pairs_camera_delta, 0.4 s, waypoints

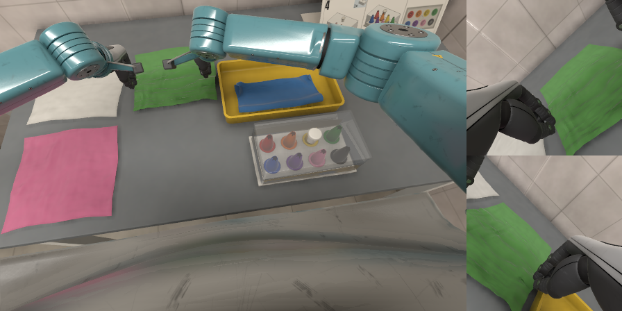R -76 -226 606, -1 38 92, -20 -91 38, 0, tips 15 41 124, 21 51 126, 4 50 125. L -269 -192 590, -1 38 92, 20 90 -38, 0, tips 14 -41 124, 22 -50 125, 4 -49 125. Base. Head -9 66. Camera 547, 0 -41 -91

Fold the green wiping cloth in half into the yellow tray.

R: position x=-1 y=+1 z=+4 rotation rx=+0.2 ry=+0.1 rz=+0.1 thumb thumb_x=+1 thumb_y=-3 thumb_z=-3 index index_x=+0 index_y=+6 index_z=-1 middle middle_x=+0 middle_y=+10 middle_z=+0 | L: position x=+0 y=+0 z=+3 rotation rx=+0.1 ry=+0.4 rz=+0.2 grip=+12 thumb thumb_x=+0 thumb_y=+14 thumb_z=+0 index index_x=+1 index_y=-14 index_z=+1 middle middle_x=-1 middle_y=-15 middle_z=+1 | base forward=+0 left=+0 turn_left=+0.0 | head pan=-0.1 tilt=+0.0
